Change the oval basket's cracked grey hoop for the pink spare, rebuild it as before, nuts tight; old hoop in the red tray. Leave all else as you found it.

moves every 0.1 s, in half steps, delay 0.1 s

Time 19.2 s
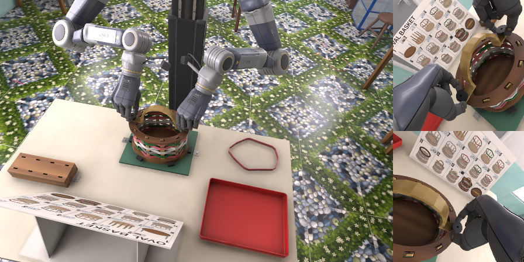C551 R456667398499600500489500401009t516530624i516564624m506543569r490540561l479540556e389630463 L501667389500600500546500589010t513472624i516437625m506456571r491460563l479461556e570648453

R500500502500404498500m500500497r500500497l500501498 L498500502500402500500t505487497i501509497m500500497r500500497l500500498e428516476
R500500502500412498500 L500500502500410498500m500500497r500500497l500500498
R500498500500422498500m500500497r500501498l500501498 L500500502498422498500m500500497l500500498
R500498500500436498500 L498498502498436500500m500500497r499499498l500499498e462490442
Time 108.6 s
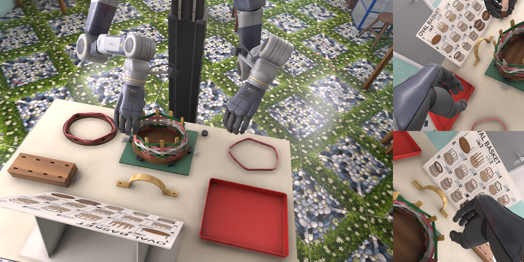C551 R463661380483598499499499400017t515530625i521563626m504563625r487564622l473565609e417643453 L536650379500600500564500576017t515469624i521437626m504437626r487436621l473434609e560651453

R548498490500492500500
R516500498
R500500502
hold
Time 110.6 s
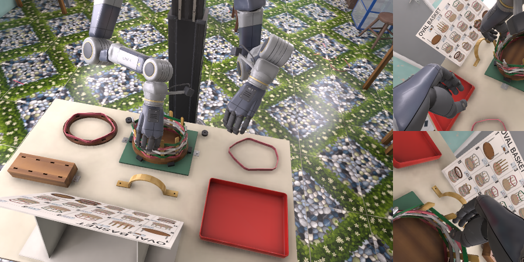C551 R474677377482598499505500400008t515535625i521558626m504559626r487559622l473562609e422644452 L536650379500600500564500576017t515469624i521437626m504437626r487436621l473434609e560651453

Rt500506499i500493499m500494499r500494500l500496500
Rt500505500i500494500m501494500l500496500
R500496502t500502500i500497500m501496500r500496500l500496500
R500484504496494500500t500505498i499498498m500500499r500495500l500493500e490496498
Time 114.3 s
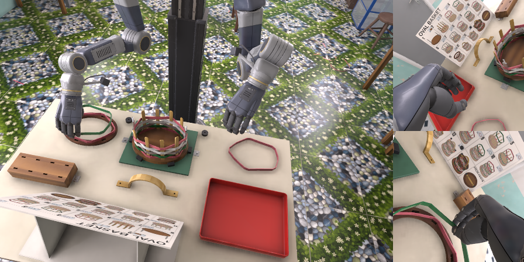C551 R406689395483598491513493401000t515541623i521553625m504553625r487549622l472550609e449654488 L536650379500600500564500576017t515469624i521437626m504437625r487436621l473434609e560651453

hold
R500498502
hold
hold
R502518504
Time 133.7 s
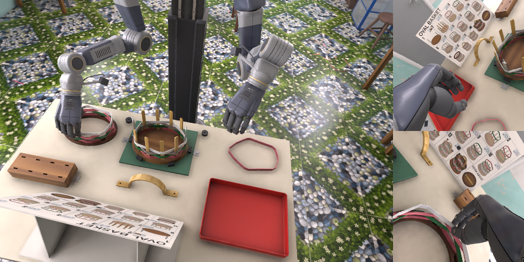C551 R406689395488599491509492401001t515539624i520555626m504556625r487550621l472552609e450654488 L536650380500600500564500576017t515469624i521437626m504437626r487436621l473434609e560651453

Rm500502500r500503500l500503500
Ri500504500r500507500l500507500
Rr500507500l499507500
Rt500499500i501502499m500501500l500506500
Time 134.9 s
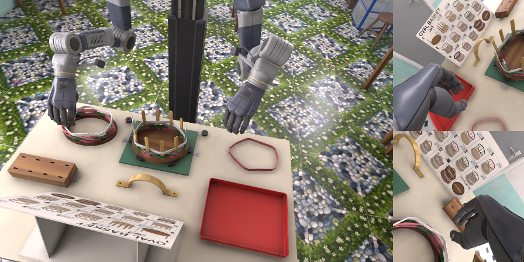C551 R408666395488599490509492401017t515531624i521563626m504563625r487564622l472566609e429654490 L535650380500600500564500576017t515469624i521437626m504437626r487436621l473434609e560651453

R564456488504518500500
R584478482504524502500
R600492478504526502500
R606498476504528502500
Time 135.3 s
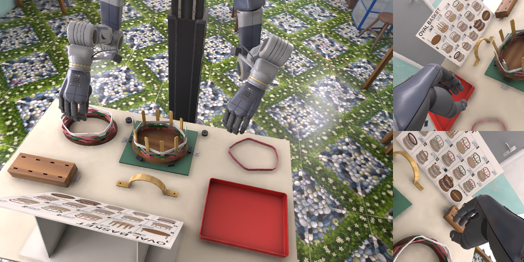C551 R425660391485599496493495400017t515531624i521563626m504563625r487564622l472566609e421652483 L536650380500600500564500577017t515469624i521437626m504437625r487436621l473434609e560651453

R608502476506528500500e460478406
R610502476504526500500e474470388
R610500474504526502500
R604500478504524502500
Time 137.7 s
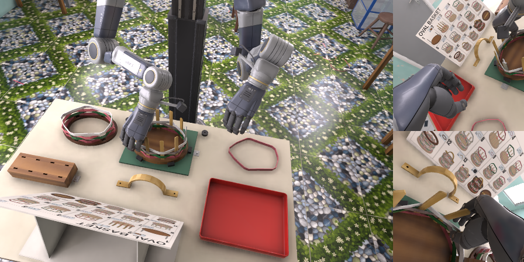C551 R462685382484598507463500407017t515531624i521563626m504563625r487564622l472566609e424648458 L536650379500600500564500576017t515469624i521437626m504437626r487436621l473434609e560651453

Rt500504500i500495500m500496500r500495500l500496500
Rt500505500i500494500r500494500l500495500
Rt500505500i500494499m500496500r500494500l500495500
Rt500504500i500493499m500495500r500494500l500495500
Rt500504500i500494500r500494500l500495500
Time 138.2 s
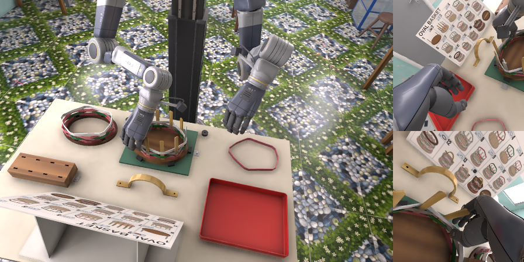C551 R462685382484598507463500407007t515536624i521557625m504559625r487558622l472561609e424648458 L536650379500600500564500576017t515469624i521437626m504437626r487436621l473434609e560651453

Rt500504500m500495500r500494499l500495500
Rt500504500i500497500m500495500l501495500
R500500502t500501499m500498500r500497500l501495500
Rt501507497i499495498m500500499r500496500l500495500
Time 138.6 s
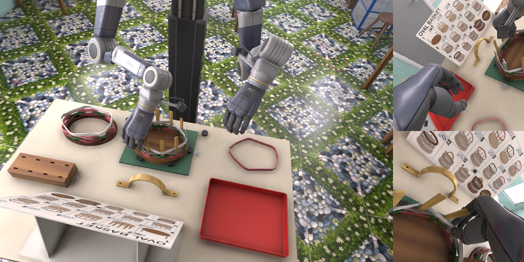C551 R462685382484598506463500407000t515538625i521553626m504553625r487551621l472555609e424648458 L536650379500600500564500576017t515469624i521437626m504437626r487436621l473434609e560651453

Rt501513495i499492497m500499498l500496500
R500496502t502518493i499490496m500498498
R500482504494496502500t502516494m500497499
R500466504490492506500
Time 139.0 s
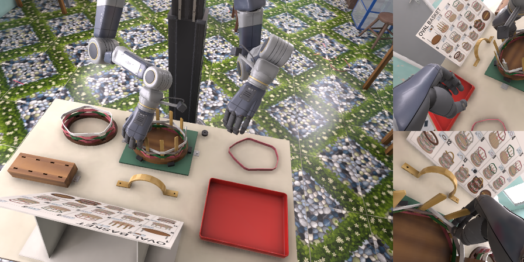C551 R462685382484598506463500407000t515540624i521552626m504554624r487548621l472550609e424648459 L536650379500600500564500576017t515469624i521437626m504437626r487436621l473434609e560651453

R500456506492492506500
R500448504494494502500e490492486
R500436502
R498430502
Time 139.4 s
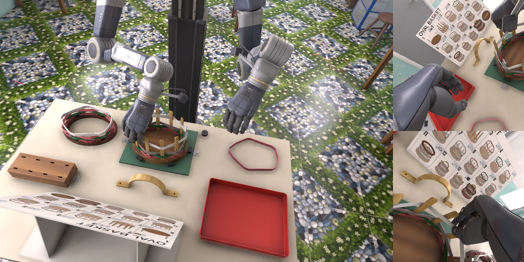C551 R462674382481598499468493405000t515540624i522552626m504553625r487548621l472550609e423647457 L536650380500600500564500576017t515469624i521437626m504437626r487436621l473434609e560651453

R500432502
R500438502
R494454504
R490470504
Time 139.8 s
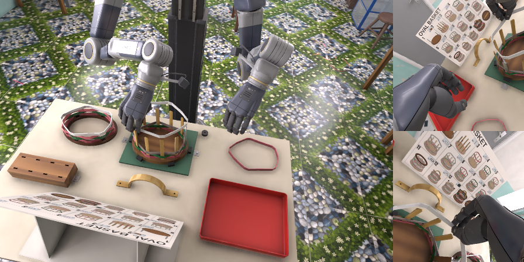C551 R462662382481598499468493405000t515541623i522552626m504553625r487548621l472550609e423644451 L536650379500600500564500576017t515469624i521437626m504437625r487436621l473434609e560651453

R482482506
R474490508500498502500
R460496512
R444498516500498500500t501514495i498489495m501496498e474510540
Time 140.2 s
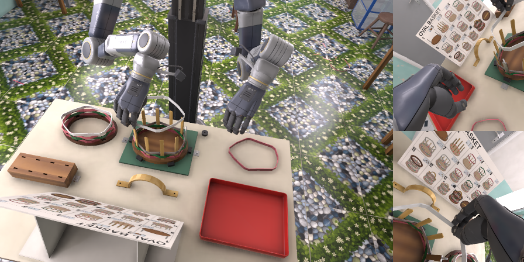C551 R458657383480598499469493405000t515541623i522552626m504554625r487548621l472550609e420644453 L536650379500600500564500576017t515469624i521437626m504437626r487436621l473434609e560651453

R422500522
R404500526500498500500
R396500528500498500500
R396498528500498500500e502518582
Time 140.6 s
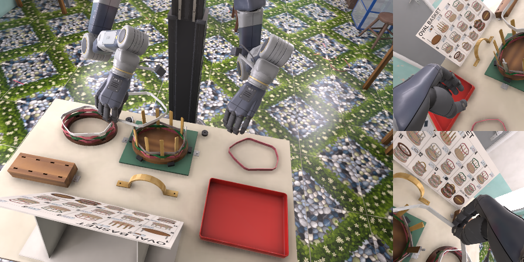C551 R440657388481598499471493405000t514540624i520552625m505553625r487548621l472550609e417649470 L536650379500600500564500576017t515469624i521437626m504437626r487436621l473434609e560651453

R396498528500498500500e510514574
R396500528500496500500e520514564
R396500528e522510550
R396502528500498502500
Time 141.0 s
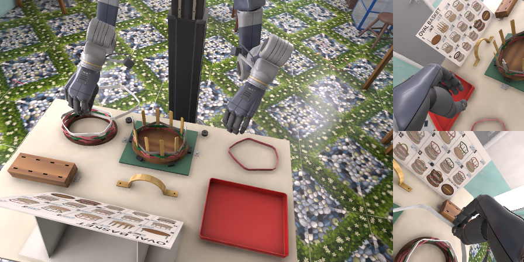C551 R417657394481598498473493404000t514541624i520552625m505553625r487548621l472550609e420652484 L536650380500600500564500577017t515469624i521437626m504437626r487436621l473434609e560651453

R402520526500496502500
R412538524
R440546518
R468548510
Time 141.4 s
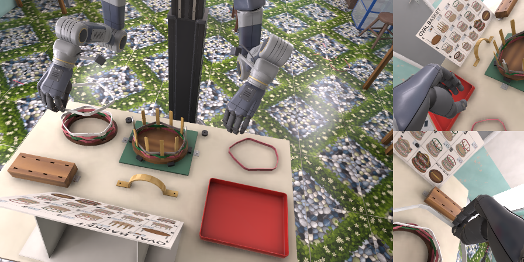C551 R399661398481598498475493403000t514541624i520552625m505553625r487548621l472550609e427653489 L536650380500600500564500576017t515469624i521437626m504437626r487436621l473434609e560651453

R488546504
R496542504
R498550502
R500558502
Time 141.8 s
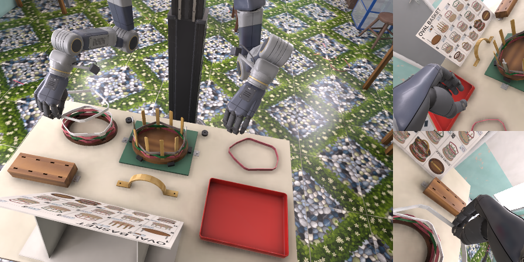C551 R395673399481598498475493403000t514541624i520552625m505553625r487548621l472550609e441654490 L536650379500600500564500576017t515469624i521437626m504437625r487436621l473434609e560651453

R502540502
hold
R498500504500500500500
R498498504
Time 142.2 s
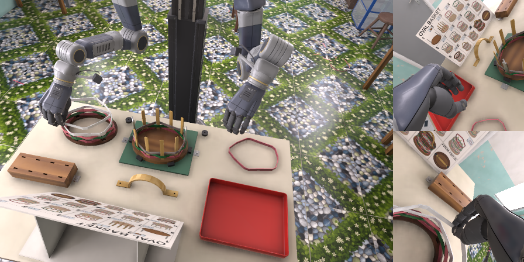C551 R395680399480598498475493403000t514541624i520552625m505553625r487548621l472550609e446654490 L536650379500600500564500576017t515469624i521437626m504437626r487436621l473434609e560651453

R500498502
hold
R500502502500502500500 L496500502500498500500
R500516502496512498500 L472506500498488498500
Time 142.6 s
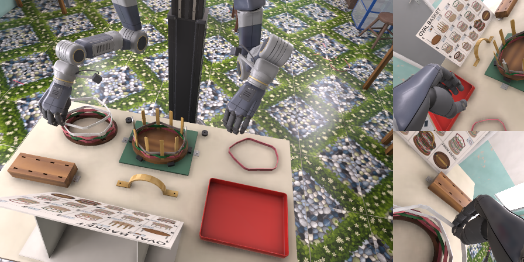C551 R394680399481598498475493403000t514541624i520552625m505553625r487548621l472550609e446654490 L536650379500600500564500577017t515469624i521437626m504437626r487436621l473434609e560651453

R500530504490520498500e564492490 L444510498498476494500
R500530504492516498500e560492490 L428514500498470492500
R502522502t502510496i500492497m500497498 L424516500496468492500
R500512502t501503499i500497499m500499499 L422516498496466492500
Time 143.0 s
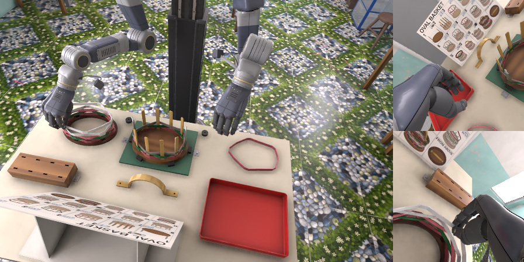C551 R395685399482598496464490407000t514540624i520552625m505553625r487548621l472550609e456653488 L524653379504600499550498587017t515469624i521437626m504437626r487436621l473434609e555652454

Rt500499500i500501500m500501500r500501500l500501500 L422516498496466492500
R500500502t500498500i500502500m500502500r500503500l500503500 L424516498496468494500
Rt500497500i500503500m500504500r500504500l500504500 L426516498498468494500
L426516496498466492500
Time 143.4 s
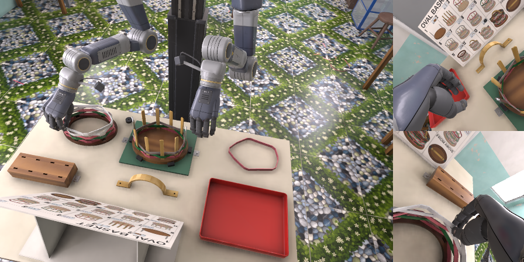C551 R394687399482598496465490407001t514538624i520554626m505555625r487549621l472551609e456653488 L507657378510599499527498596017t515469624i521437626m504437626r487436621l473434609e552651447

R502494502t500497500i500504500m500503500r500504500l500504500 L426516496496466492500
R500474502t500495501i500508500m500505501r500509500l500511500 L430514498496468494500
R500450502t501495501i501507500r500510500 L440512500496474496500
R500424502t501496500m500504500r500509500 L466506502498484498500
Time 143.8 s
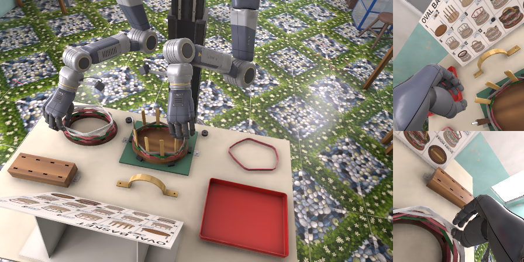C551 R395684399482598496465490407009t514535624i520558625m505559625r487554621l472557609e455653488 L493660377516599500505499600017t515469624i521437626m504437626r487436621l473434609e546648437

R504406502l500504500 L490500502
R518406504500496500500
R530418504502490498500t500499500e392494506
R532442504504480494500e402490502
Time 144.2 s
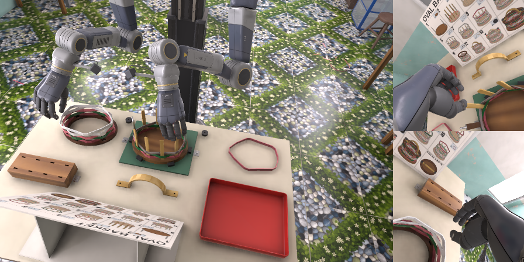C551 R397664400482598495467489406017t515531624i521563626m505563625r487563621l472565609e432654491 L489661377517598500498500600017t515469624i521437626m504437626r487436621l473434609e542646433

R530464504504470492500e424488498
R532476502504464492500m499500500
R534480502506464492500
R538480504506464492500
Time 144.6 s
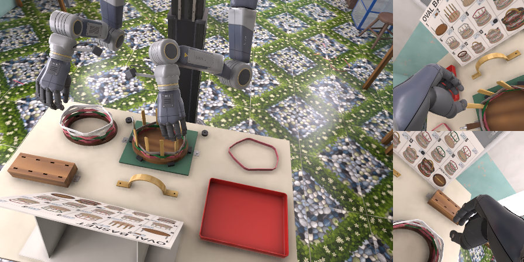C551 R404656400488599496488494401017t515531624i521563626m504563625r487563621l472566609e418651490 L489661377517599500498500600017t515469624i521437626m504437626r487436621l473434609e543646433

R542480504506464492500
R544482504504464490500
R544482504504464490500
R544482504506464492500
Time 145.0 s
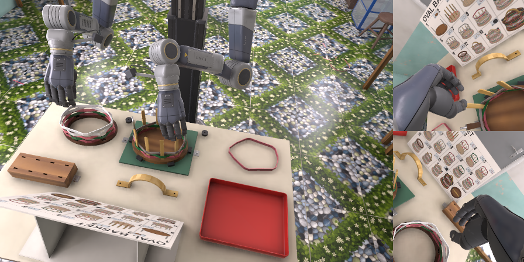C551 R413653400495600497515498401017t515531624i521563626m504563625r487563621l472566609e410648487 L489661377517599500498500600017t515469624i521437626m504437626r487436621l473434609e543646433

R540482502506468492500
R524488502502480494500
R510496502500494498500
hold
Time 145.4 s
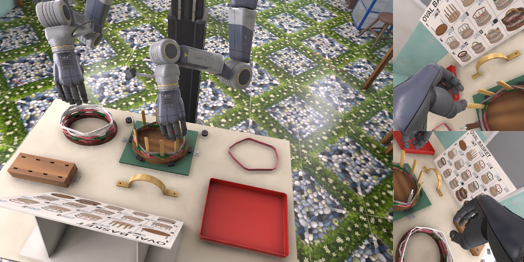C551 R419650401500600500533500406017t515531624i521563626m504563625r487563621l472566609e405646485 L489661377517599500498500600017t515469624i521437626m504437626r487436621l473434609e543646433

hold
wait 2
L504500502
R502500500
L504500502
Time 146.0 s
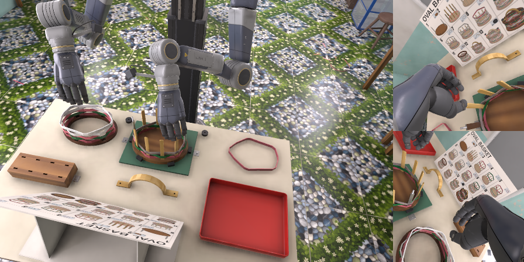C551 R420650401500600500533500406017t515531624i521563626m504563625r487563621l472566609e405646485 L489661377517599500498500600017t515469624i521437626m504437626r487436621l473434609e543646434

hold
hold
hold
L502522502
L502546500e512508518
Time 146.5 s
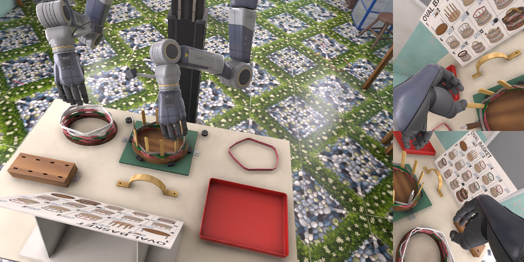C551 R420650400500600500533500406017t515531624i521563626m504563625r487563621l472566609e405646485 L489661377517599500498500600017t515469624i521437626m504437626r487436621l473434609e543647434

L502564502
L502570502500500500500
L500572502
L502566502
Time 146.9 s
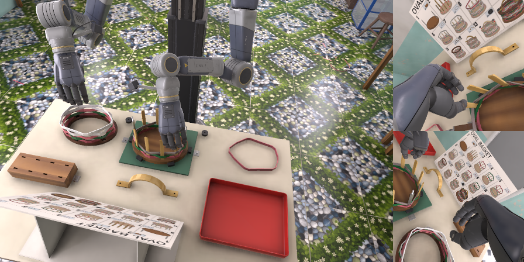C551 R420650400500600500533500406017t515531624i521563626m504563625r487563621l472566609e405646485 L489676377517598501498500600017t515469624i521437626m504437626r487436621l473434609e545650441

L502550502
L502532502
L502526502
L502524502
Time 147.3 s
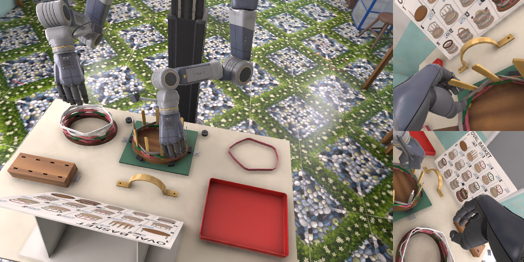C551 R420650400500600500533500406017t515531624i521563626m504563625r487563621l472566609e405646485 L489686377517598501498500600017t515469624i521437626m504437626r487436621l473434609e546651445

L502514502
hold
hold
Lt500496500i500505500m500505500r500503500l500505500
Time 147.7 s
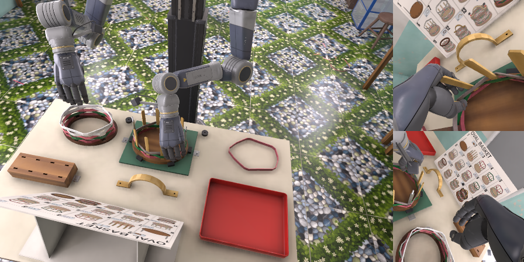C551 R420650400500600500533500406017t515531624i521563626m504563625r487563621l472566609e405646485 L489689377517599501498500600017t515469624i521437626m504437626r487436621l473434609e546651445

Lt500495500r500504500
Li500506500m500506500r500504500l500506500
Lt500496500i500506500m500506500r500504500l500506500
Lt500496500i500506500m500506500r500504500l500506500
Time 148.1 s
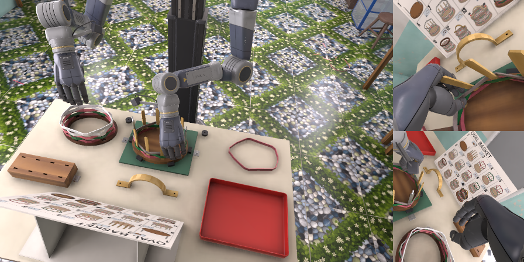C551 R420650400500600500533500406017t515531624i521563626m504563625r487563621l472566609e405646485 L489688377517599500498500600006t515464624i521443626m504443626r487441621l472441610e546651445

Lt500496500i500506500m500506500r500504500l500506500
Lt500496500r500504500
L502490502496504500500t500499499m500501499r500507500l500505500
L502480502494506500500t501494498i500504498m500502499r500509500l500505500
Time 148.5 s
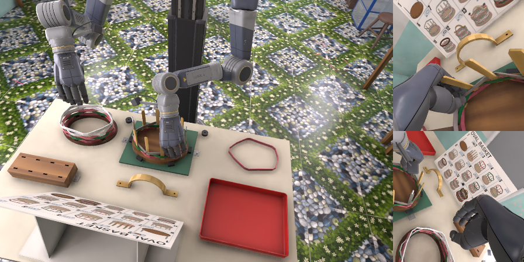C551 R420650400500600500533500406017t515531624i521563626m504563625r487563621l472566609e405646485 L489688377517598499499501600000t515462625i521448626m504448626r487446621l472447610e546651446

L502476504492506500500t501489496i499506497m500503498
L502476504492506498500t501486495i499507497
L502474502494506498500
L502472502i500508497m500504498
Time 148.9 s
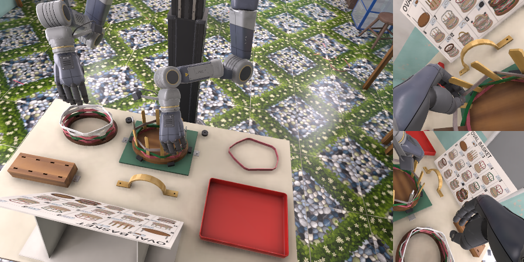C551 R420650400500600500533500406017t515531624i521563626m504563625r487563621l472566609e405646485 L489682377518598493504506600000t515460624i521448626m504448626r487453621l472451610e547652448

L502466502498502500500t501489496
L500460502
L500458502
L502458500e500492474
